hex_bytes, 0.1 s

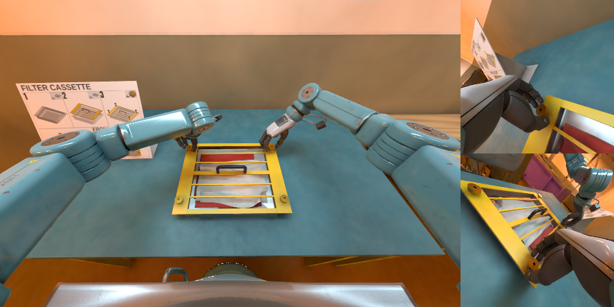R 170 460 425, 0 100 0, -97 0 -25, 29, tips 15 25 125, 24 69 125, 7 68 125. L -166 460 421, 0 100 0, 85 0 -52, 29, tips 15 -25 124, 24 -69 126, 6 -69 125. Base. Head 0 50. Camera 521, 0 77 64, 100 0 0

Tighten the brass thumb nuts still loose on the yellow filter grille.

800800800800800800B34800800800800800800800800800800800800800800800B12800800800800800800800800800800800800800800
